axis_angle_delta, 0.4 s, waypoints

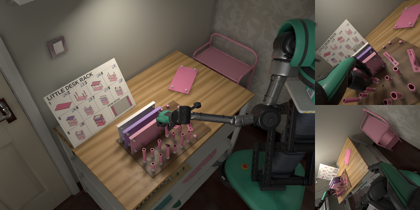R 306 -51 255, -49 86 -13, 64 26 -72, 96, tips 15 -12 123, 21 106 124, 4 106 125, -13 107 122, -28 104 102. L -64 687 140, 0 3 -100, -76 -65 -2, 5, tips 16 -36 124, 23 -52 124, 6 -60 125, -10 -40 61, -21 -40 55. Base. Camera -848 728 1152, 68 0 -74, 0 -100 -1

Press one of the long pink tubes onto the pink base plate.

right position: 0.1 0.0 0.0; rotation: -0.93 -0.02 -0.37 0.3; thumb: 0.0 0.0 0.0
left position: 6.8 -1.4 7.1; rotation: -0.56 0.71 -0.42 5.6; gripper: 0.0; thumb: 0.0 -1.3 -0.5; index: 0.0 0.2 0.0; middle: 0.0 0.8 -0.4; ring: 0.0 0.0 -0.4; little: 0.0 0.0 -0.3
base: 0.0 0.0 0.0
